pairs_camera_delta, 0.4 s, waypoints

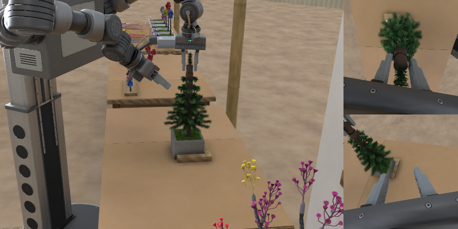R -31 -103 1334, 62 47 62, 52 35 -78, 50. L 67 -177 1551, -2 92 39, -100 -4 5, 33. Base. Camera 808, 2 -92 -39

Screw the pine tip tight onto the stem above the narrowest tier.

R: position x=+0 y=+0 z=+1 rotation rx=+0.2 ry=+0.0 rz=-0.2 | L: position x=+1 y=+1 z=+1 rotation rx=+0.8 ry=-47.9 rz=-20.6 grip=+1 | base forward=+0 left=+0 turn_left=+0.0
